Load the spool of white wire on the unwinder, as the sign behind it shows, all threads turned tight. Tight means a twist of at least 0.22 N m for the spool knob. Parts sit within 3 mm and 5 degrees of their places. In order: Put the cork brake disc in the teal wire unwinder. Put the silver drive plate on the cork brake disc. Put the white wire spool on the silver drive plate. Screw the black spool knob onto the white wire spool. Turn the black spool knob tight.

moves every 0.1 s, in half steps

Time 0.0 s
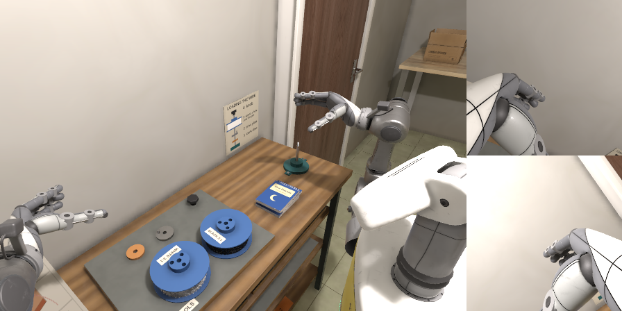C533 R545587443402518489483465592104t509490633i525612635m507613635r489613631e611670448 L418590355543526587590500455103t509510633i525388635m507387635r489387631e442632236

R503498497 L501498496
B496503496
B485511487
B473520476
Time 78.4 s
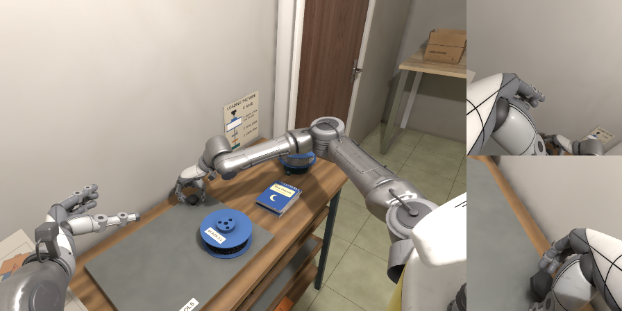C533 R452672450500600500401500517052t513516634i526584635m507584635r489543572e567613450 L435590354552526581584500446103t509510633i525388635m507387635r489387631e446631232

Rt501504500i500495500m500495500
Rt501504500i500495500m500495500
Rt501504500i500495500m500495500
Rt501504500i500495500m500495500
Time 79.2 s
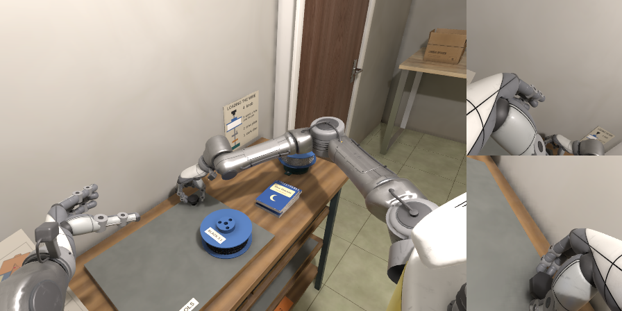C533 R452672450500600500401500517040t513519634i526574636m507578636r489543572e567613450 L435590354552526581584500446103t509510633i525388635m507387635r489387631e446631232

Rt502520496i499494498m500491497r500500497
Rt501514498i499497499m500494499
Rt501515497i499494498m500493498r500500497
Rt501517497i499493499m500491498r500500497
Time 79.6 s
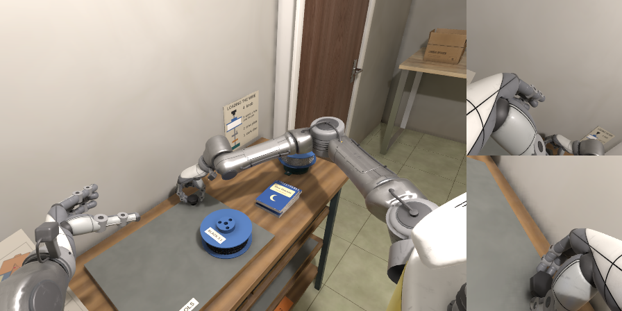C533 R452672450500600500401500517037t514523634i525575635m507577635r489543568e567613450 L435590354552526581584500446103t509510633i525388635m507387635r489387631e446631232

Rt501518496i499492498m500490497r500500497
Rt501518496r500500497
Rt501518496r500501497
R501496498t501518496r500501497
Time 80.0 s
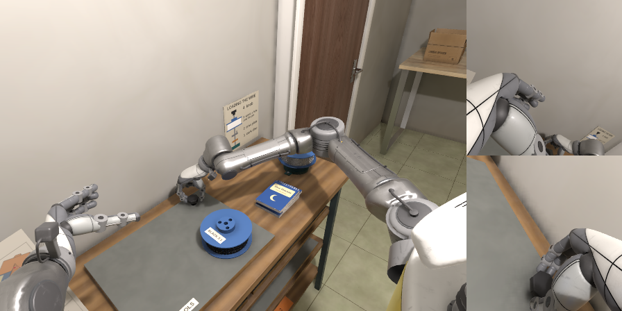C533 R452672450500600500401500517037t514523634i525574635m507576635r489544564e567613450 L435590354552526581584500446103t509510633i525388635m507387635r489387631e446631232

R501486498t501518496r500501497
R502474499t501518496
R512460503503500503500t501518496r500501498
R524452509506498508500t501518496
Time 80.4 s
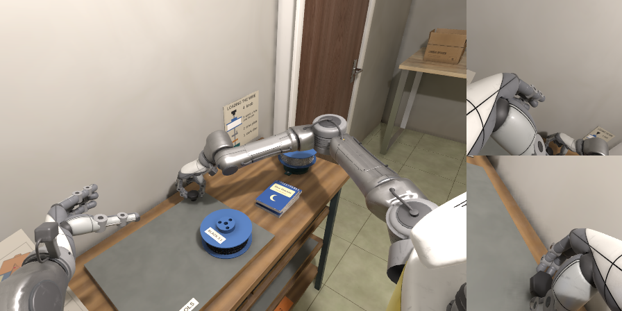C533 R453666451498600501401498517037t514523634i525574635m507576635r489545561e568611450 L434590354552526581584500446103t509510633i525388635m507387635r489387631e446631232

R543448518510496515500t501518496r500501499
R559450527517492521500t501518496r500501499
R570456532523490523500t501519496i499492498m499490497
R572460533524488524500t501522495i499490498m499489496
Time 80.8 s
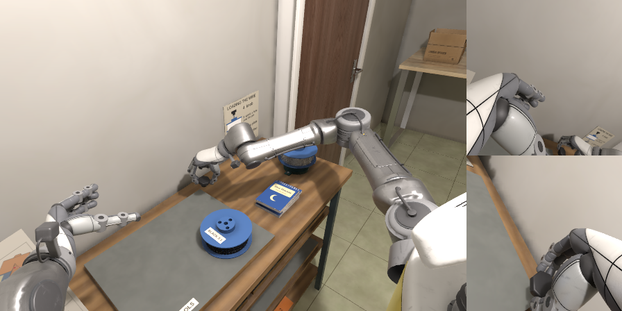C533 R465656457482597515402481509037t514523634i526574635m507576635r489546560e585606452 L435590354552526581584500446103t509510633i525388635m507387635r489387631e446631232

R574466534527486522500t502524494i499489497m499487496
R576468534528486518500t502525493m500487495
R582466540526486510500t502525494
R587464544522486502500t502525493
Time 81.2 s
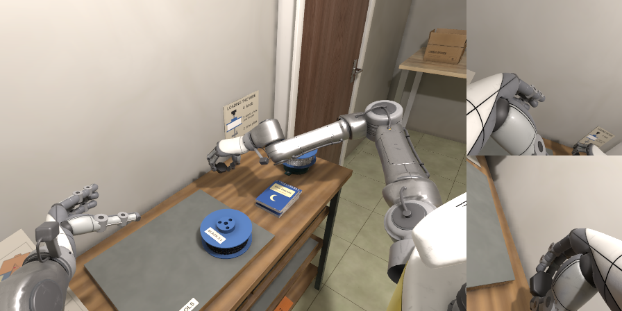C533 R482648467469590531405470494036t514523634i526574635m507576635r489546560e607601449 L435590354552526581584500446103t509510633i525388635m507387635r489387631e446631232

R590464549516486494500t502525493i498489497
R590464551512486489500t502525493
R590464551511488484500t502525493m499487496
R591468551509488484500t502525493
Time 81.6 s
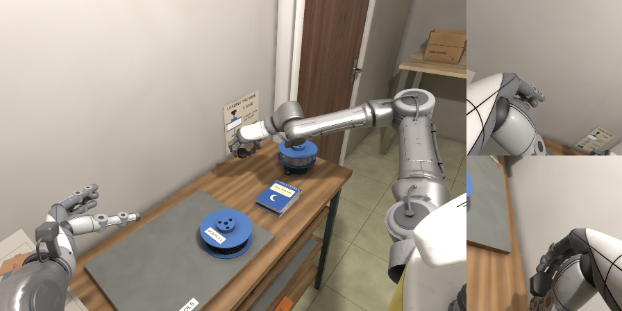C533 R499642477472589536404477483036t514523634i526574635m507576635r489546560e622590443 L435590354552526581584500446103t509510633i525388635m507387635r489387631e446631232

R592470549509486484500t502525493
R592470549509486484500t502525493
R592470549506486481500t501525493
R590474551500486479500t501525493
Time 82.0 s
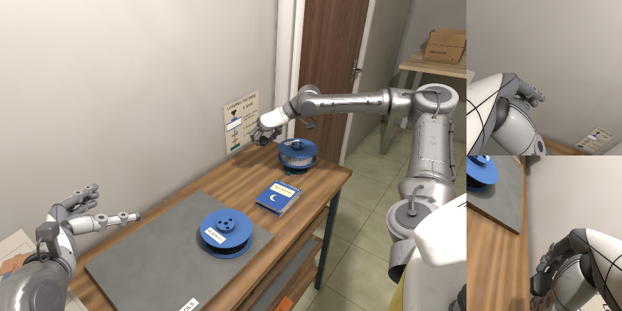C533 R522635490479590539405491471036t514523634i526574635m507576635r489546560e631585437 L435590354552526581584500446103t509510633i525388635m507387635r489387631e446631232

R585476551488486476500t501525493
R579478550478486475500t501525493
R574482548472486475500t501525493
R574486548469486477500t501525493
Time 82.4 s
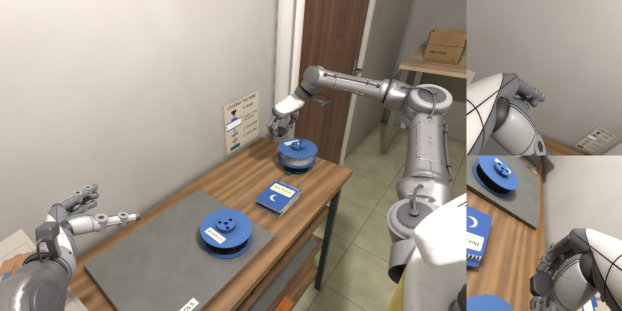C533 R537632499489596526407499463036t514523634i526574635m507576635r489546560e628586439 L435590354552526581584500446103t509510633i525388635m507387635r489387631e446631232

R574492546468488480500t501525493
R574498546467490484500t501525493
R566510538474492488500t501525493
R554524528484496491500t501525493e446516522
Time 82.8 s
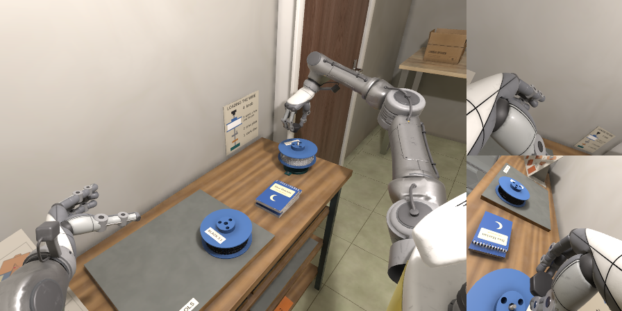C533 R554633509497600502411499455036t514523634i526574635m507576635r489546560e615590445 L435590354552526581584500446103t509510633i525388635m507387635r489387631e446631232

R531528515491498493500t501525493e461510514
R512524503t501525493
R501516496t501525493
Rt501525493
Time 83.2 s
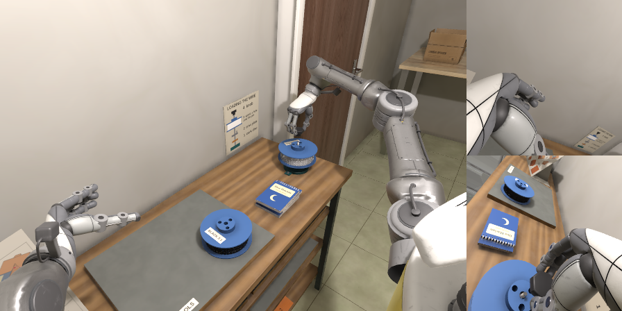C533 R557638510499600500411499454036t514523634i526574635m507576635r489546560e611592446 L435590354552526581584500446103t509510633i525388635m507387635r489387631e446631232

Rt501525493
Rt501525493
Rt501525493
Rt501525493
Rt500525493
R502496494t500525493
Rt500525493
Rt500525493
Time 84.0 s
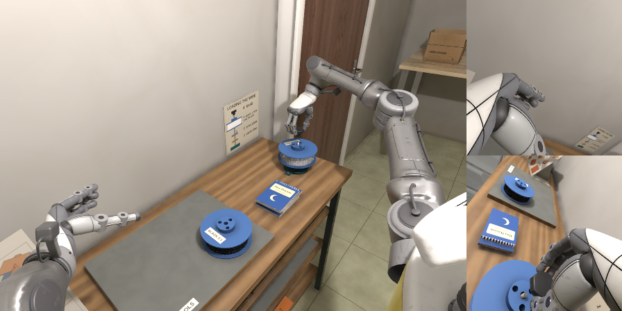C533 R557638510500600500411500454036t514523634i526574635m507576635r489546560e612591446 L435590354552526581584500446103t509510633i525388635m507387635r489387631e446631232

Rt500525493m500487495
Rt500525493
R501500496t500525493
R501504496t499517496i499493498m500490497
R501506496t499517496
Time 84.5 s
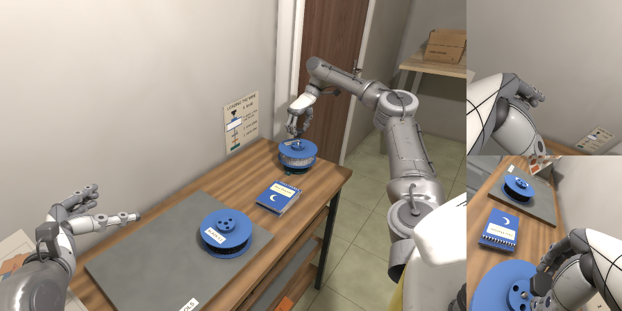C533 R557639510500600500411500454036t514523634i526574635m507576635r489546560e612592446 L435590354552526581584500446103t509510633i525388635m507387635r489387631e446631232

R501508496t499517496
R501508496t499517496m499491497
R503506497t499517497
R503506497t499517497
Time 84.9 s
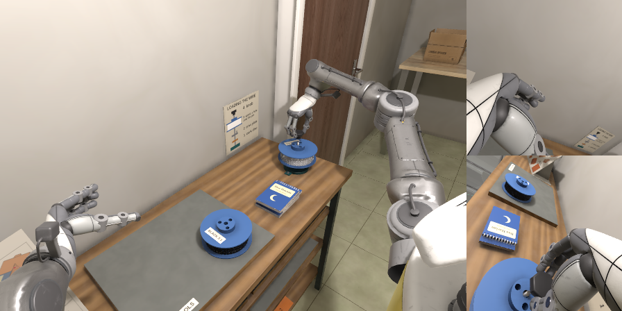C533 R557641510500600500411500454037t514523634i526574635m506576635r489546560e612592446 L435590354552526581584500446103t509510633i525388635m507387635r489387631e446631232

R501508496t499518497
R501508496t499518496
R501506496t499518496
R501506496t499518496
